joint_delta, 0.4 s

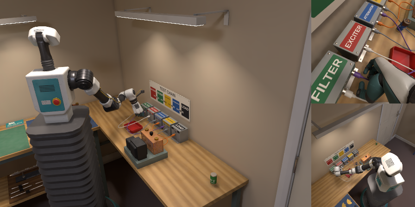R joints 31 18 52 -3 -83 153, 509 -476 43, 54 -6 -84, -78 -42 -47, 12, tips 17 27 106, 17 66 108, 6 43 74, -10 40 66, -21 39 60. Torso joints 458. Base. Camera -1395 -555 997, 91 -2 -41, -5 -100 -6

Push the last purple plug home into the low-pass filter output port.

R437498693485390497513t499491501i499508500m500500500r500500500l500500500 B500500500
